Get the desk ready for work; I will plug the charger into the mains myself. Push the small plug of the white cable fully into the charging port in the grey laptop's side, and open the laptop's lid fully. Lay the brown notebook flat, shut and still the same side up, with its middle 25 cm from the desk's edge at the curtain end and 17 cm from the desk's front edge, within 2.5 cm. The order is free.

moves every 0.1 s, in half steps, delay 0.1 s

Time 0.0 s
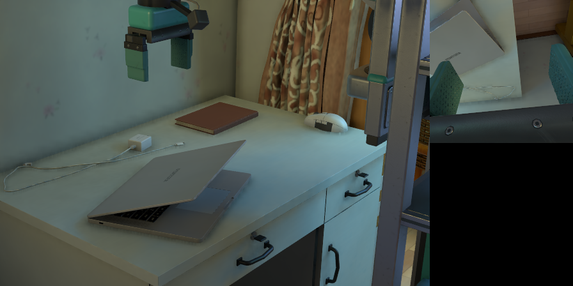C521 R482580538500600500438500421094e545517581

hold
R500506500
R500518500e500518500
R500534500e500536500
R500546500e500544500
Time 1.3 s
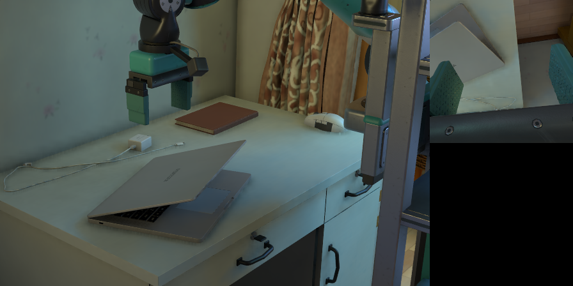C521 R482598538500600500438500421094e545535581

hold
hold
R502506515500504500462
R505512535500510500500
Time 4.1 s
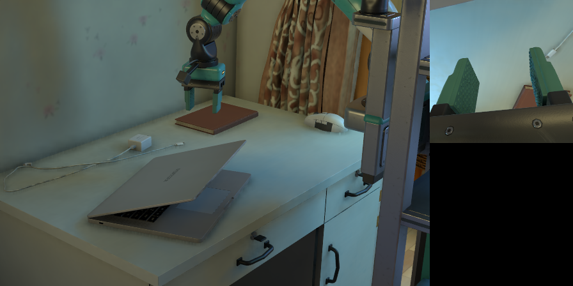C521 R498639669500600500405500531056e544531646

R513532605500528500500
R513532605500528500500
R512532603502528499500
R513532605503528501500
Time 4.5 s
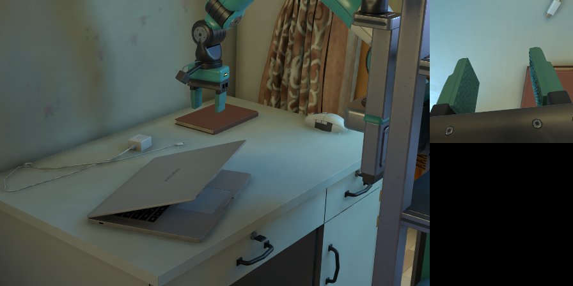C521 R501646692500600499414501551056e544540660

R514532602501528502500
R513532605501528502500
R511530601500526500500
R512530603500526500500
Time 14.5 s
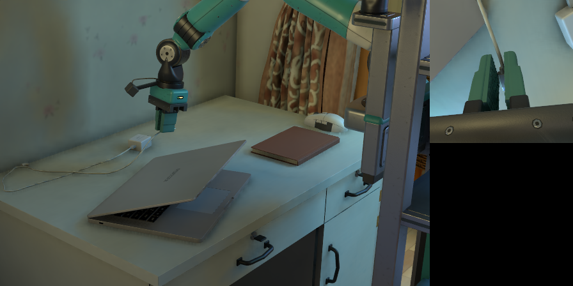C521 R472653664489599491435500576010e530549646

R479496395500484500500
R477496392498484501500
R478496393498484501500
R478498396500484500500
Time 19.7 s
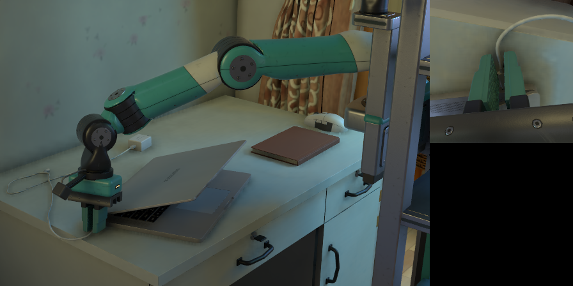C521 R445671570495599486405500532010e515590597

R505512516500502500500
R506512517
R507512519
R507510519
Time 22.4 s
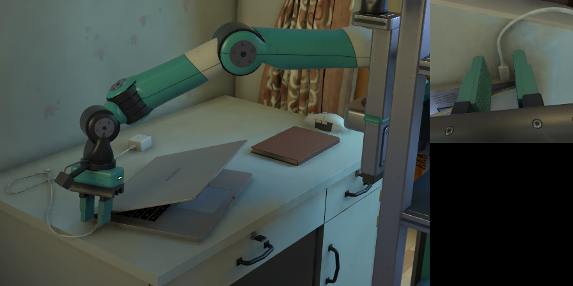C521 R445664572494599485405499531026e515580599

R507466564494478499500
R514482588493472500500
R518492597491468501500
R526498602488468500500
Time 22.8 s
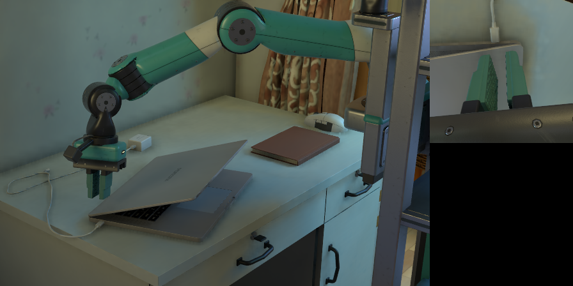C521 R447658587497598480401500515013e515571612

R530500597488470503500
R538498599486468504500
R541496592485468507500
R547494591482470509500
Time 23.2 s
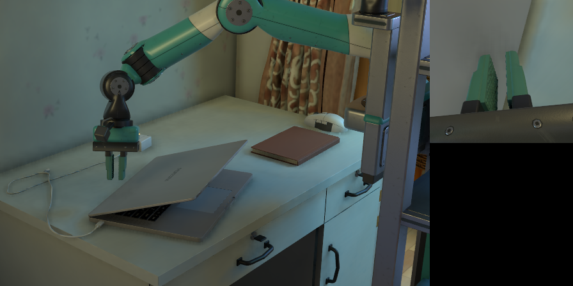C521 R453657605500596471400498494013e517567624

R553490585481470512500
R557490585481472514500
R561486580481472519500
R564484573479474523500
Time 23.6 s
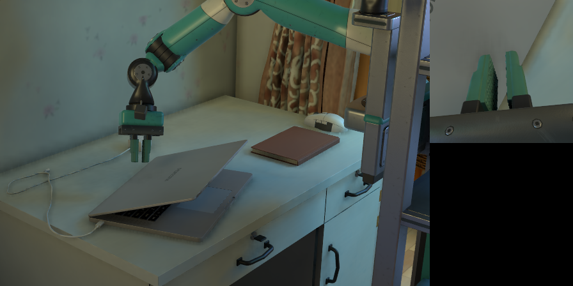C521 R466655627498590456406484471013e524559644

R568482568478476525500
R572482566480478532500
R575482564480478536500
R576480558481480542500
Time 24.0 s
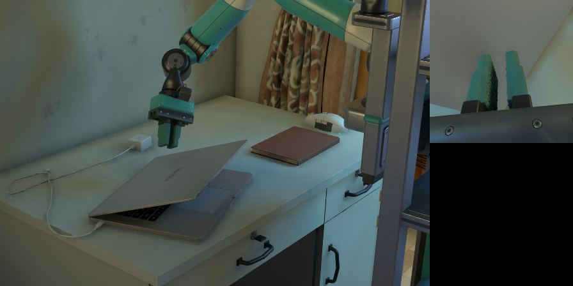C521 R479652640490582443416462460013e531555657

R579482555483484548500
R577488549486490553500
R572504544490494556500
R564530538496500554500
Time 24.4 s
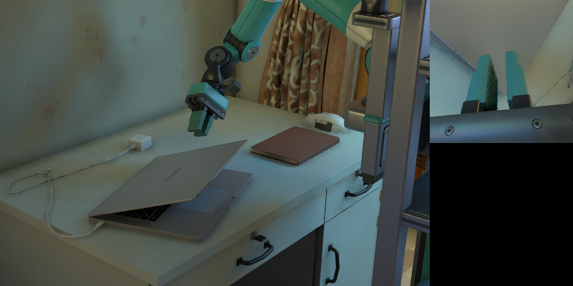C521 R496648652470567432441431459013e545553673

R554554530497504549500
R540562508494504536500
R524558485491504524500
R512548469490502514500
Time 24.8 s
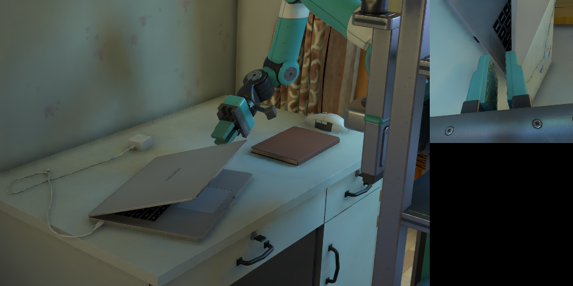C521 R508659658447548430470412463013e556571691

R503532463492502505500
R497518469494502501500
R497508476
R498502489
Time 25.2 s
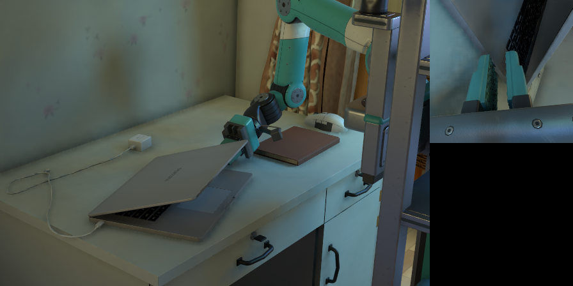C521 R509665651443541429473409469013e554578691

hold
hold
hold
R496500493
R495500484
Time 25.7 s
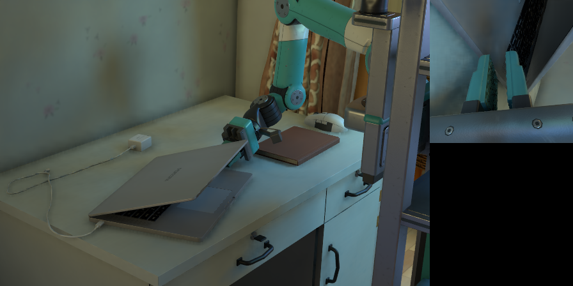C521 R509665650443541429473409469013e554578691

R493500478
R491500475
R491500475
R494502483
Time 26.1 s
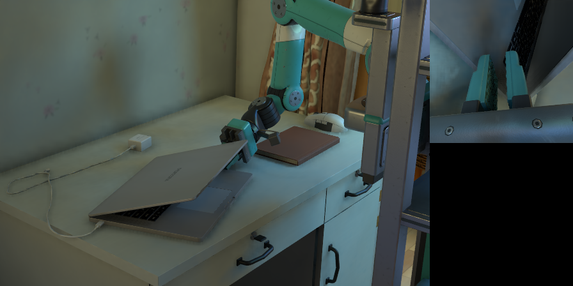C521 R507665645443541428473409469013e550577688

R496504490
R498504497499500498516
R499498498488502500500
R496490498478504502532
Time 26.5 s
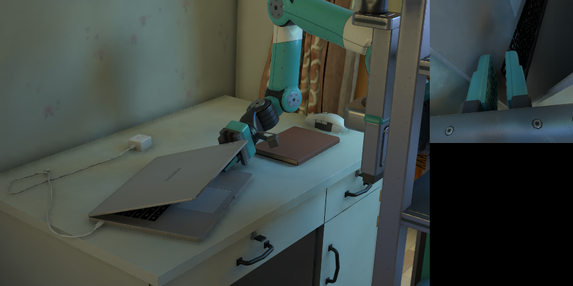C521 R506665643443540428474408470021e550579688

R496492500473506498500
R495496503476506491524
R492492503479504489500
R492498503484504486524
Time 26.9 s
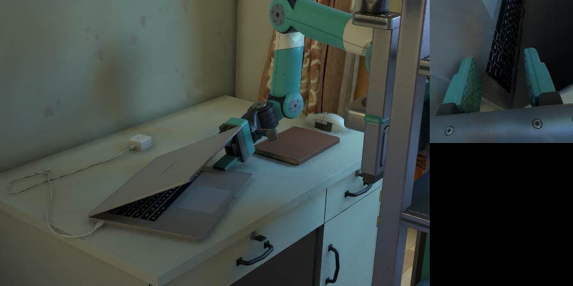C521 R505660644441525423474404489056e551583690

R490494504484504486500
R490500504487504482524
R488496503488504481500
R489502502493502481500
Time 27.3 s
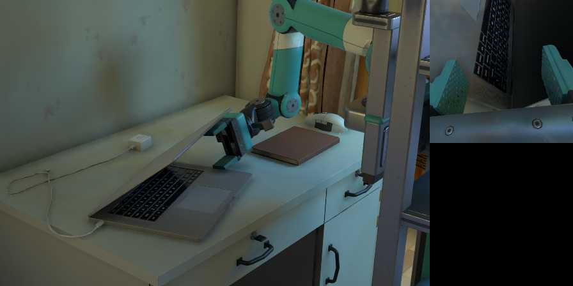C521 R503655645441521422467405499089e551582689

R491504501
R494504499496502490500
hold
hold
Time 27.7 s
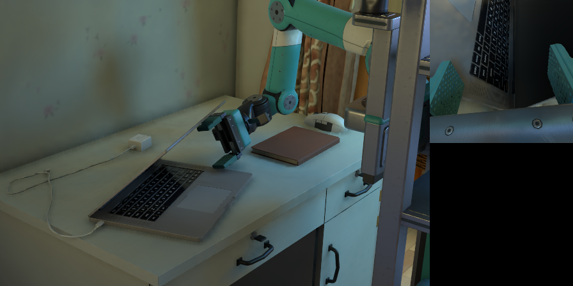C521 R502655645441522422462407502092e550581689

R497512499503498493490
R500520500509496492490
R503526498516492492460
R504534500521492492460
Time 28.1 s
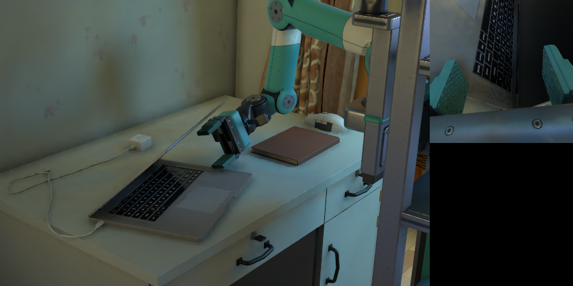C521 R502657645443527422460408497080e549578688

R496540505521492489460
R482546513520494490460
R498502501500500500460
R499502503498502501460
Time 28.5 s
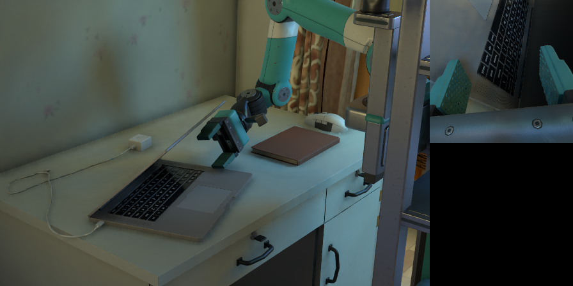C521 R502658644449536422458410487074e547575686

R501498497502498503460
R497500499504498502476
hold
hold
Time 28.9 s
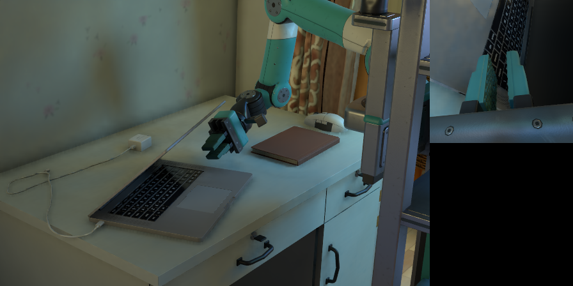C521 R502658644449535422458410488015e548576686

R492502505502500499500
R479508511503500498500
R466512517507500496500
R455516523510500496500
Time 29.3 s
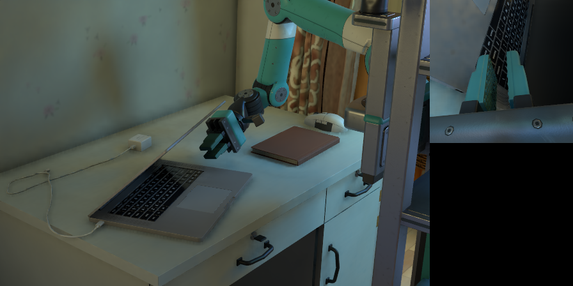C521 R499659645449537422457411486015e546576685

R448518523510500496500
R449518520508500497500
R456514513506498499500
R468514508506498499509
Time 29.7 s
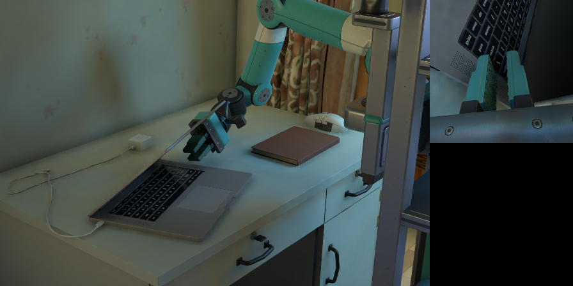C521 R489662650450542424456413480015e542579682

R479510504502500499500
R488506500496504500520
R487502501486510497500
R482500502480518487527
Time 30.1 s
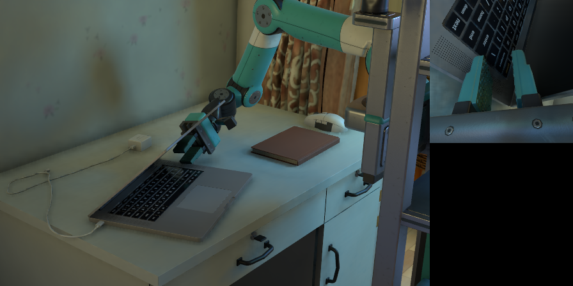C521 R484663651450541424455413482031e541583682

R479502504479522478500
R477504505480522475526
R475510506483522473500
R474514504489520471520
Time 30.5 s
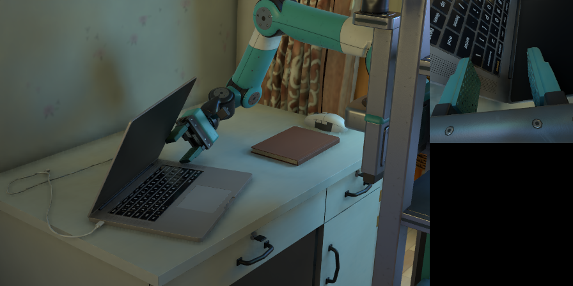C521 R481659652446537424442419502061e540582681

R474516504493518469500
R474520504494516471500
R478522502496512479500
R484520501500508488500
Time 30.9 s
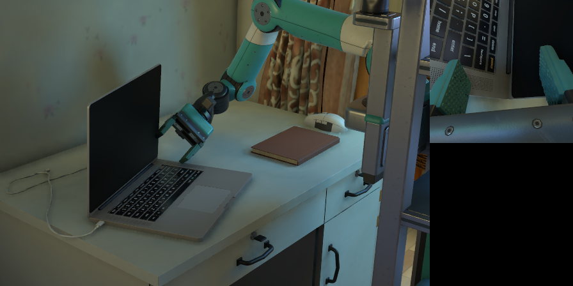C521 R478659653448544427428432511077e539579679

hold
R488518500500506496500
hold
R488518500501506497508
R484518501499508491500
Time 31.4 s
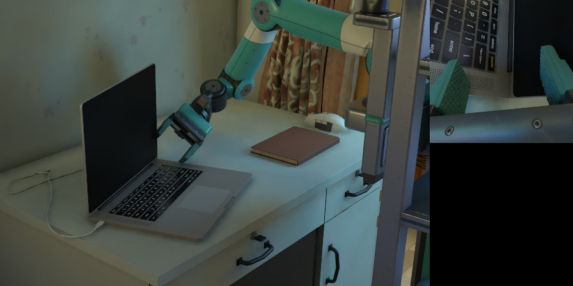C521 R477659653448545427426434512076e539579679

R478520502497510480515
R476520503498510478500
R478522502501510478510
R478522502501510478500
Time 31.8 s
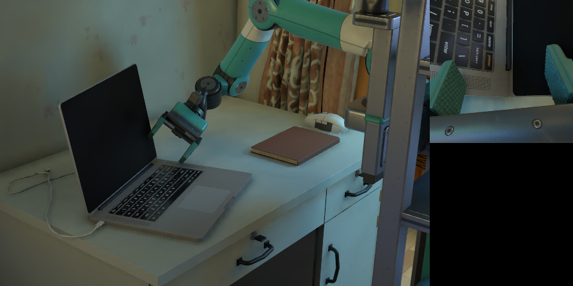C521 R474659654452551429418445516090e537577676

R479524501499508479500
R482522502499506484500
hold
hold
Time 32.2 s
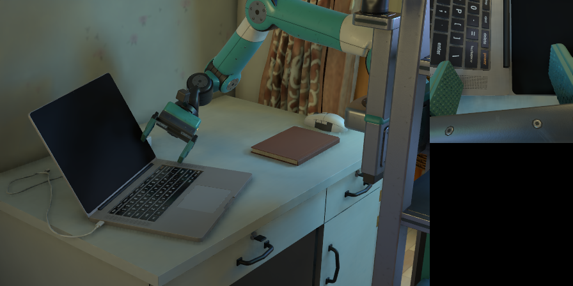C521 R472660654456556430413455519094e536578675

R493516500501504497500
R496508498
R502498499500502500500
R516474507
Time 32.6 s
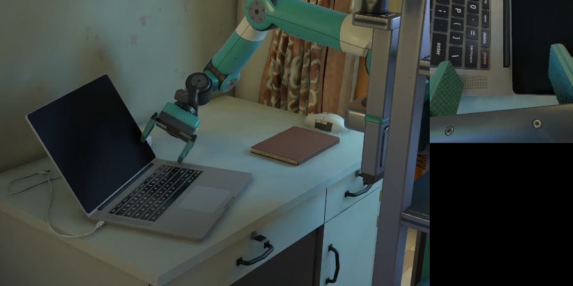C521 R472660654456556430412456520094e536577675

R530448519500500500500
R546428535
R554422544
R556420548
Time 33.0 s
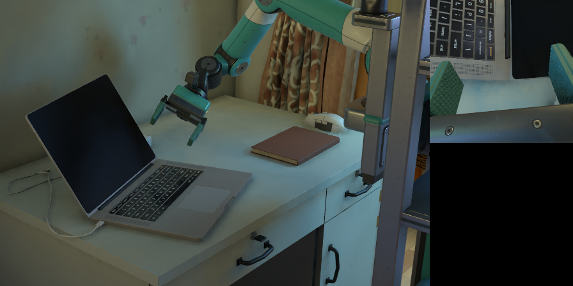C521 R479648660456556430413456520094e540568677

R553422547
R539442537
R524466520
R511484510
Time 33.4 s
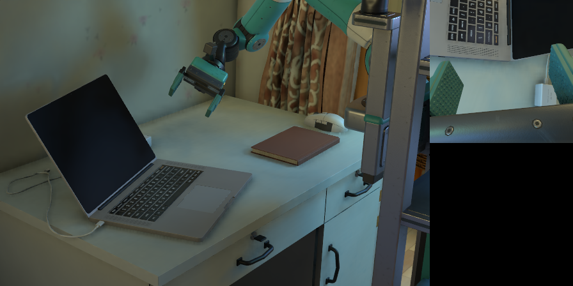C521 R489633669456556430412456520094e552554680

hold
hold
R500500500
hold
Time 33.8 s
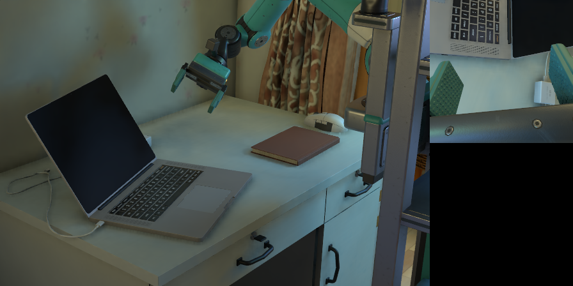C521 R490633669456556430412456520094e552554680

hold
hold
hold
hold
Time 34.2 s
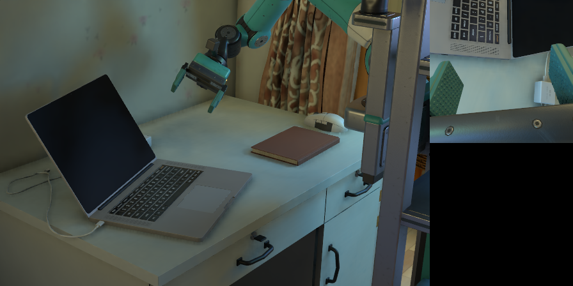C521 R490633669456556430412456520094e552554681

hold
